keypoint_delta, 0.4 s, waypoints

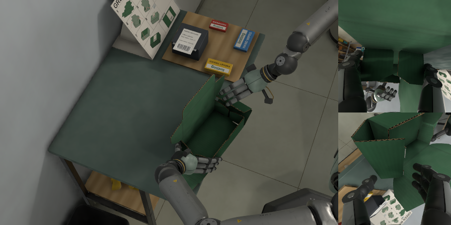R 157 1459 926, -74 67 -9, -49 -62 -61, 81, tips 0 -50 145, 23 49 147, 0 49 146, -23 49 146. L 23 1533 730, 43 64 63, -83 2 55, 126, tips 0 77 144, 23 -77 145, 0 -79 144, -23 -85 140. Base. Camera 2371, -4 86 51, 100 5 0

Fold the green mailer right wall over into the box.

R519538511469484483484451494t500497500i500502500m500502500r500502500 L500500500501500501501500500t500502499i500498499m500498499r500498499 B500500500
